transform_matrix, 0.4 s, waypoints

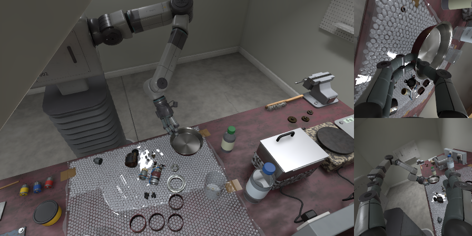R 418 -55 479, -6 100 -7, 93 3 -37, 126, tips 0 -75 146, 12 74 147, -12 74 147. L 430 424 79, 60 20 -77, 69 36 63, 0, tips 0 10 145, 12 -6 145, -12 -5 145. Camera 997 254 800, -66 21 -72, 33 94 -2
right matrix: 0.370 0.927 -0.060 0.418 0.089 0.029 0.996 -0.055 0.925 -0.374 -0.072 0.479; gripper: 0.126; thumb: 0.000 -0.075 0.146; index: 0.012 0.074 0.147; middle: -0.012 0.074 0.147
left matrix: -0.402 0.691 0.600 0.430 0.913 0.355 0.202 0.424 -0.074 0.629 -0.774 0.079; gripper: 0.000; thumb: 0.000 0.010 0.145; index: 0.012 -0.006 0.145; middle: -0.012 -0.005 0.145

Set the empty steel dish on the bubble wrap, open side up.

right matrix: 0.369 0.928 -0.060 0.418 0.088 0.030 0.996 -0.055 0.925 -0.372 -0.070 0.480
left matrix: -0.390 0.689 0.610 0.426 0.919 0.330 0.215 0.423 -0.053 0.645 -0.762 0.038; thumb: 0.000 -0.014 0.131; index: 0.012 0.014 0.135; middle: -0.012 0.010 0.138
